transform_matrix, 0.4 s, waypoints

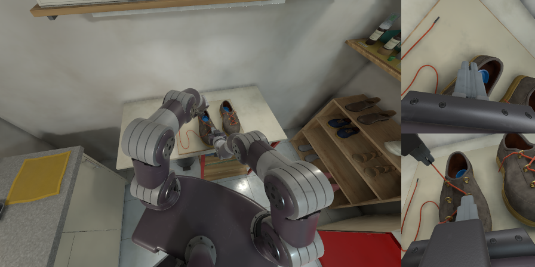R 499 125 1006, 76 47 -45, 52 -85 -1, 0. L 565 262 1034, 38 30 -87, 84 -51 18, 3. Base. Camera 7 25 1748, 50 18 -84, 34 -94 0
right matrix: 0.387 0.523 0.759 0.499 0.231 -0.852 0.469 0.125 0.892 -0.006 -0.451 1.006; gripper: 0.000
left matrix: 0.395 0.837 0.379 0.565 0.802 -0.515 0.303 0.262 0.448 0.184 -0.875 1.034; gripper: 0.003
base: 0.000 0.000 0.000

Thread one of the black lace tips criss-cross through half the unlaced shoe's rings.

right matrix: 0.393 0.523 0.756 0.498 0.235 -0.852 0.467 0.125 0.889 -0.005 -0.458 1.002
left matrix: 0.454 0.803 0.386 0.593 0.661 -0.594 0.459 0.311 0.597 0.047 -0.801 1.061; gripper: 0.000
